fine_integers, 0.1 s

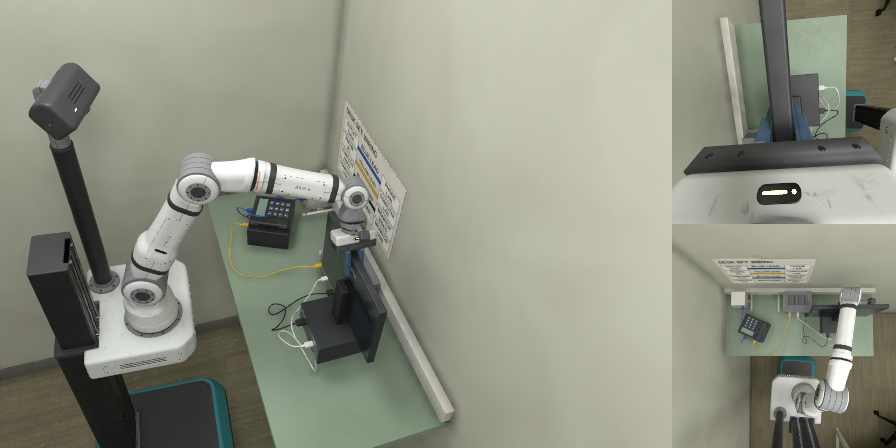R 600 -168 368, 2 -32 -95, -100 -7 1, 22. Base. Camera 187 -1031 1458, 27 66 -70, 96 -28 10
59980,-16816,36800,21204,-19669,3449,2194,0,0,0

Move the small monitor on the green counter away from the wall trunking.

55897,-14441,37990,21138,-19549,3083,0,5,0,0
